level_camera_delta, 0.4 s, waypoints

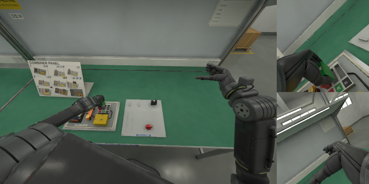R 279 268 336, -65 26 71, 72 -9 69, 81, tips 13 -10 103, 18 89 104, 3 90 105, -11 90 102, -24 88 86. L -258 610 393, 1 100 10, -3 10 -99, 26, tips 12 -12 104, 11 -64 105, 6 -38 52, -9 -35 47, -18 -35 42. Base. Camera 1549, 0 77 64, 100 0 0

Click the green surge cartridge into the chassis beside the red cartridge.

R500500500500500500500 L500502499500500500485t500477495i503521494m500500500r500500500l500500500 B500500500
